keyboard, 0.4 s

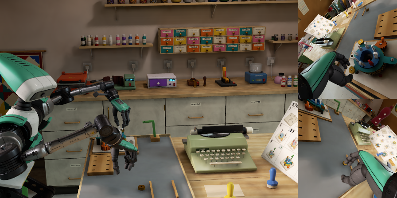R -109 581 1327, -2 100 -1, 65 2 76, 38, tips 15 20 124, 24 73 125, 7 73 125, -10 40 66, -21 39 60. L -159 593 1922, 0 100 0, -77 0 64, 27, tips 15 -26 124, 22 -71 126, 6 -65 124, -10 -43 56, -22 -41 51. Base. Camera 701, 0 23 97, 100 2 0

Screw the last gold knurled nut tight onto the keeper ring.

R> d53 f50 w29 q28 x1 L> a42 r40 w76 q7 z2 thumb 0 2 1 index 1 1 0 middle 0 -4 1 ring 1 2 8 little 0 2 6
